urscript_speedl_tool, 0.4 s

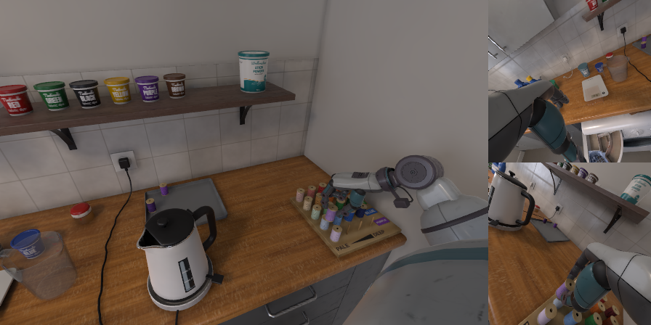R 281 496 535, -16 98 13, -76 -21 62, 13, tips 22 34 153, 24 80 155, 9 56 79. L -603 304 -72, 0 100 0, 64 0 -77, 119, tips 21 14 152, 30 -130 154, 6 -130 154. Base. Head -39 32. Camera 631, 0 52 85, 100 0 0

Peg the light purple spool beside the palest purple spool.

speedl(in_tool([-0.088, -0.124, 0.020, 0.00, -0.04, 0.16]), a=5) # right
rq_move(255) # right
set_thumb([0.000, 0.000, 0.000]) # right
set_index([0.000, 0.000, 0.000]) # right
set_middle([0.000, 0.000, 0.000]) # right
speedl(in_tool([0.000, 0.000, 0.000, 0.00, 0.00, 0.00]), a=5) # left
rq_move(0) # left
set_thumb([0.000, 0.000, 0.000]) # left
set_index([0.000, 0.000, 0.000]) # left
set_middle([0.000, 0.000, 0.000]) # left
set_base([0.000, 0.000, 0.000])
set_head([0.00, 0.00])
